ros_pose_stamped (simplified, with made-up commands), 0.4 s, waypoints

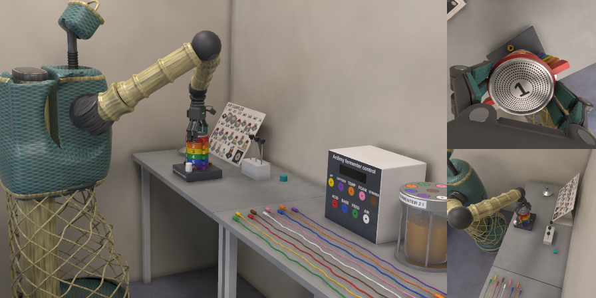R 604 -62 189, 0 0 -100, -76 -65 0, 106. Base. Camera -618 -2487 780, 48 85 -23, 87 -49 2
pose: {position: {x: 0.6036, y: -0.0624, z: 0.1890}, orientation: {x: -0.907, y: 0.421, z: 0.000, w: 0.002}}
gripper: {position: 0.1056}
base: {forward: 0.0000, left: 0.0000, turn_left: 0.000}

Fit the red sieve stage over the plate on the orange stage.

pose: {position: {x: 0.6036, y: -0.0624, z: 0.1850}, orientation: {x: -0.907, y: 0.421, z: 0.002, w: -0.001}}
gripper: {position: 0.0958}
base: {forward: 0.0004, left: 0.0000, turn_left: -0.001}
